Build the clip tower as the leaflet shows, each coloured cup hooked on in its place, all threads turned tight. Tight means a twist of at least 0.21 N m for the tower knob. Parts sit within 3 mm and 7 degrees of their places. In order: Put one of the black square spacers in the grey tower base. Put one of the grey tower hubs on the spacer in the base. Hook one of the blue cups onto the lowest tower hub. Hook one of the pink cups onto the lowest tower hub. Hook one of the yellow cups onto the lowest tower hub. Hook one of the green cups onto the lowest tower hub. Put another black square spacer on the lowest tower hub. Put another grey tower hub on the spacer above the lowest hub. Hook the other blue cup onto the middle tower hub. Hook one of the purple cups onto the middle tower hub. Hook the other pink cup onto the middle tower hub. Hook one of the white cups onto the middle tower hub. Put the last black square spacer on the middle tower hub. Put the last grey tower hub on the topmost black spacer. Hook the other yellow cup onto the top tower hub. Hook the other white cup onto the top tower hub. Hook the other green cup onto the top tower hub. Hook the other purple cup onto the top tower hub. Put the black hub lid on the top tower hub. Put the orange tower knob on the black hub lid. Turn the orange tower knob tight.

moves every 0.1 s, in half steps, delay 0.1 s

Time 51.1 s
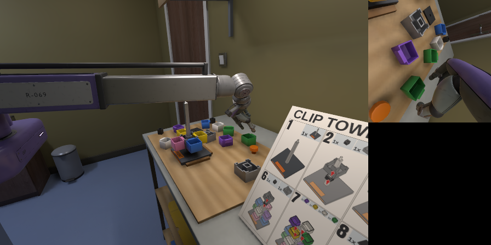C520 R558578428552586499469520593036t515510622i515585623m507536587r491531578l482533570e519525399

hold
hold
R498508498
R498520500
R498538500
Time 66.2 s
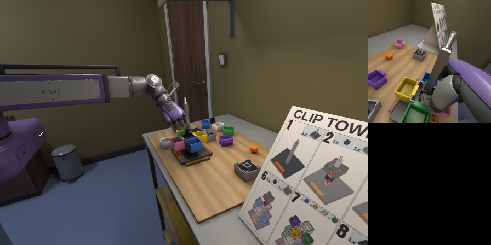C520 R495568416536592514537499407006t516529622i515566622m507533570r492529565l483531556e442520419

R500484498t500497500i500503500l501500500
R500470498t500491500i500509500m500500504r500500503l500500502
R492458501500502500500t500489500i500512501m500501505r499501506l499500505
R483460507500504500500t500488500i500514501m500502511l499501510
R459472524500506500500t500489500i500513500m500501506r499502508l500501510
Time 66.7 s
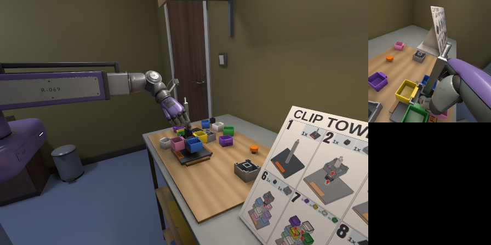C520 R494564416536592514537499407018t515521622i516574623m507533573r492529568l483531559e442517419

R442490543500508500500t500489500i500512499m500501504r499502507
R446506562i500507499m499502507r500501503
R468516573498502500500i500503500r500501502l500501502
R508526580500494500500r500500501l500501502
R544534582500486500500i500499500m500501502l500501502
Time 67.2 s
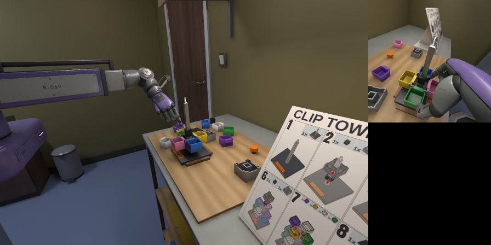C520 R484562427537592512533499406041t515507622i516590622m506535584r492531577l482532569e434515430

R583542573502478500500
R605544555502476500500
R606544531502478500500
R593538511504482499500
R566528498502486500500
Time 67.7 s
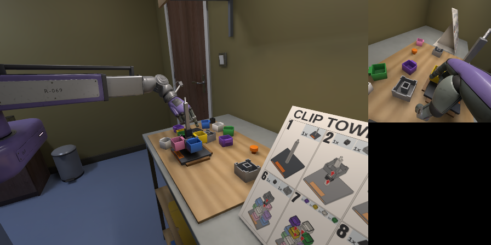C520 R502572443534592517547499412041t515506622i516589622m506536586r491531578l482532570e450524441

R544518494
R521508495502496498500
hold
hold
R499496496500500500500
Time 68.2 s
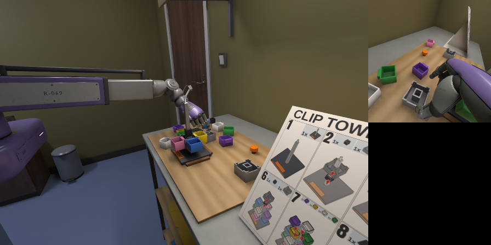C520 R512576443534592520552500415041t515506622i516589622m506536586r491531578l482532570e458528440

hold
hold
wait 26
R507508503
R515520508500498500500
R520540511
